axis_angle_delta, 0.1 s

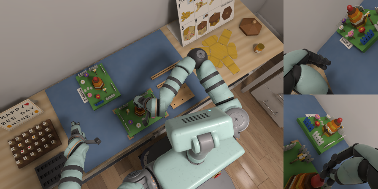R 396 52 148, 0 0 -100, 97 26 0, 0, tips 12 49 100, 20 37 101, 3 37 101. L 418 354 171, 0 0 -100, -100 0 0, 81, tips 13 10 103, 18 -89 104, 3 -89 105. Base. Camera 164 181 1098, 28 -17 -95, -52 -85 0

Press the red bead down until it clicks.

right position: 0.0 0.0 0.0; thumb: -0.1 -1.9 0.6; index: 0.3 0.9 0.2; middle: 0.0 1.2 0.3
left position: 0.0 0.0 0.0
